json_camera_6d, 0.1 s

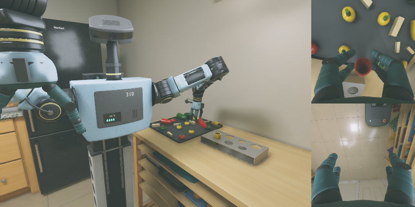R -207 49 284, 1 97 23, 84 -13 52, 112, tips 19 -66 131, 19 66 131, -19 66 131, -19 -66 131. L 285 106 1144, 1 94 35, 61 -28 74, 34, tips 19 25 131, 19 -25 131, -19 -28 132, -19 28 132. Base. Camera 1330, -1 -97 -23
{"right": {"position": [-0.207, 0.049, 0.284], "rotation": [-0.536, -0.190, 0.822, 0.844, -0.135, 0.519], "gripper": 0.112, "thumb": [0.019, -0.066, 0.131], "index": [0.019, 0.066, 0.131], "middle": [-0.019, 0.066, 0.131], "ring": [-0.019, -0.066, 0.131]}, "left": {"position": [0.285, 0.106, 1.144], "rotation": [-0.789, -0.209, 0.577, 0.614, -0.282, 0.737], "gripper": 0.034, "thumb": [0.019, 0.025, 0.131], "index": [0.019, -0.025, 0.131], "middle": [-0.019, -0.028, 0.132], "ring": [-0.019, 0.028, 0.132]}, "base": [0.000, 0.000, 0.000]}

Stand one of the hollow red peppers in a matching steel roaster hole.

{"right": {"position": [-0.207, 0.049, 0.284], "rotation": [-0.537, -0.191, 0.822, 0.844, -0.137, 0.519], "gripper": 0.112, "thumb": [0.019, -0.066, 0.131], "index": [0.019, 0.066, 0.131], "middle": [-0.019, 0.066, 0.131], "ring": [-0.019, -0.066, 0.131]}, "left": {"position": [0.316, 0.093, 1.102], "rotation": [-0.696, -0.515, 0.500, 0.688, -0.279, 0.670], "gripper": 0.034, "thumb": [0.019, 0.025, 0.131], "index": [0.019, -0.025, 0.131], "middle": [-0.019, -0.018, 0.129], "ring": [-0.019, 0.019, 0.130]}, "base": [0.000, 0.000, 0.000]}
